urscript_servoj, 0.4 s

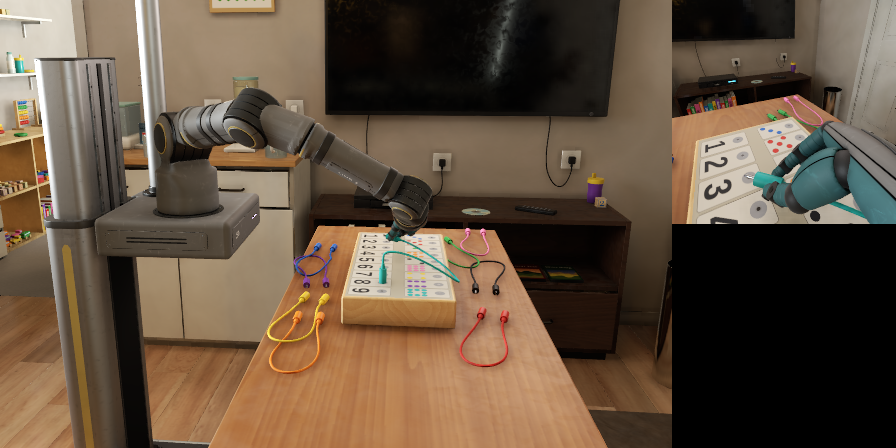R joints 48 73 46 67 9 70 -54, 508 -11 97, -50 51 -70, 72 70 0, 2, tips 13 29 105, 13 48 106, 6 38 53. Torso joints 578. Base. Camera 509 -1278 465, -10 96 -26, 100 10 0
servoj([0.8311, 1.2670, 0.8069, 1.1743, 0.1541, 1.2288, -0.9349])
rq_move(250)
set_thumb([0.013, 0.029, 0.105])
set_index([0.013, 0.048, 0.106])
set_middle([0.006, 0.038, 0.053])
set_torso([0.578])
set_base([0.000, 0.000, 0.0000])

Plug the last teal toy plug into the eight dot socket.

servoj([0.9115, 1.0470, 0.8383, 1.3371, 0.1114, 1.0829, -0.9918])
rq_move(255)
set_thumb([0.015, 0.047, 0.098])
set_index([0.016, 0.030, 0.098])
